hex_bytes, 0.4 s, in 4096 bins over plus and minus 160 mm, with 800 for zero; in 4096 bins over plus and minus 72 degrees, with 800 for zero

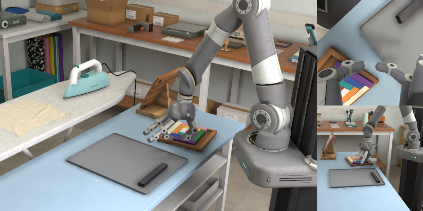R 113 857 1677, -13 99 -4, -95 -14 -29, 25, tips 0 -25 158, 30 122 159, 0 23 160, -30 125 157. Base. Camera 1698, 2 39 92, 100 -5 0

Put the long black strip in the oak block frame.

B70ACA8628027B5A1CD67800800800800800800800800800800800800800800800
